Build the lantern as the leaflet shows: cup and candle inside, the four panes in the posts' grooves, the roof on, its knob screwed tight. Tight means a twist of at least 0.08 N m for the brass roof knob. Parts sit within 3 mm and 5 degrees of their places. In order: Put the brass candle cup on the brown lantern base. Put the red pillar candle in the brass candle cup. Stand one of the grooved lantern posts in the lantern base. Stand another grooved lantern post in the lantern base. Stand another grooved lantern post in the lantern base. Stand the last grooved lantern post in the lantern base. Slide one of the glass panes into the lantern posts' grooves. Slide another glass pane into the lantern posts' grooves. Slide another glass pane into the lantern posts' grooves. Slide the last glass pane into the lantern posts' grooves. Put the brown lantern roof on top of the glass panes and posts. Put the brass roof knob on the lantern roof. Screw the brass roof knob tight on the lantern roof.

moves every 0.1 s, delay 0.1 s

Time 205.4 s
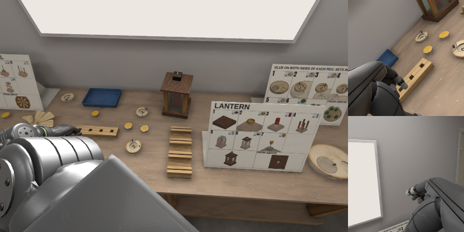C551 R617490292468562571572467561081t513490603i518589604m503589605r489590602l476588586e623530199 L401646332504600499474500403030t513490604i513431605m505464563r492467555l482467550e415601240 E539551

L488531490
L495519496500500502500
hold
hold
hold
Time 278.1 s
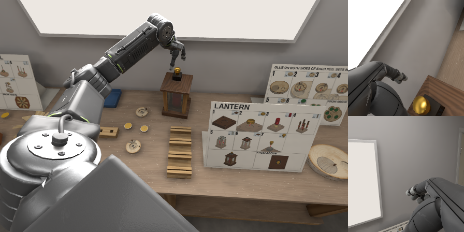C551 R617490291468562571572467561081t513490603i518589604m503589605r489590602l476588586e623530198 L506602412500600500445500417080t513510603i520415606m505411605r492466555l482468550e443575339 E539551

L499511499t500489501m500512500
L499511499t500489500i500509499m500512500
L499511499500500499500t500490500i500510500m500512500
L499510499t500490500i500509500m500510500
L499510499t500497500i500505500m500505500
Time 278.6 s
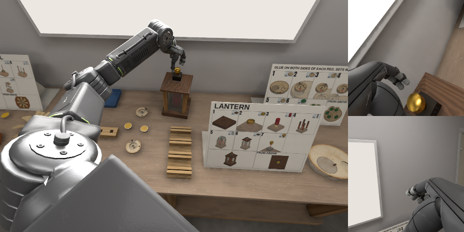C551 R617490291468562571572467561081t513490603i518589604m503589605r489590602l476588586e623530198 L506607412500600500445500417050t513493605i520430606m505430605r492466555l482468550e443577338 E539551

Lt500497500i500502500m500503500
L500503499t500501500m500501500
Lt500494499i500504499m500504499
Lt500499500i500502500m500502500
L499499499t500496500i500505500m500505500
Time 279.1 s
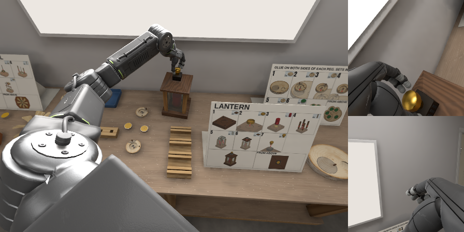C551 R617490291468562571572467561081t513490603i518589604m503589605r489590602l476588586e623530198 L506610412500600500445500417038t513487604i520436605m505436605r492466555l482468550e443578338 E539551

Lt500495500i500504500m500504500
Lt500495500i500505500m500505500
Lt500495500i500505500m500505500
Lt500495500i500504500m500505500
Lt500498500i500505500m500505500
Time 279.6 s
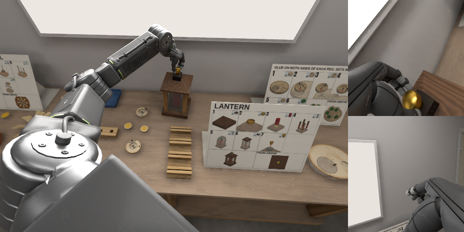C551 R617490291468562571572467561081t513490603i518589604m503589605r489590602l476588586e623530198 L506610412500600500445500417027t513482605i520443605m505443605r492466555l482468550e443578338 E539551

Lt499500500i500505500m500505500
Li501500500m500502500
Lt501485497i499505498m500504498r500500499
Lt503472491i498510496m500509495r500500498l501499498
Lt504465485i498515494m500514493
Lt503467487i498516495r500500498
